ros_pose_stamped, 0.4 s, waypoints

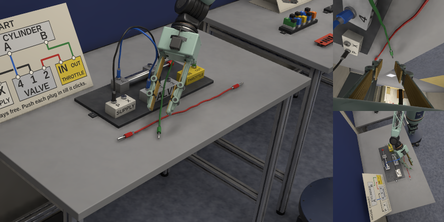R 869 -428 88, 65 29 -71, -41 91 -1, 49. Camera 1991 543 977, -65 -55 -52, -68 73 8
pose: {position: {x: 0.8685, y: -0.4279, z: 0.0878}, orientation: {x: -0.196, y: 0.903, z: 0.077, w: 0.374}}
gripper: {position: 0.0491}

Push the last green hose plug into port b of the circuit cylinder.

pose: {position: {x: 0.8774, y: -0.4189, z: 0.0538}, orientation: {x: -0.322, y: 0.885, z: 0.115, w: 0.317}}
gripper: {position: 0.0281}
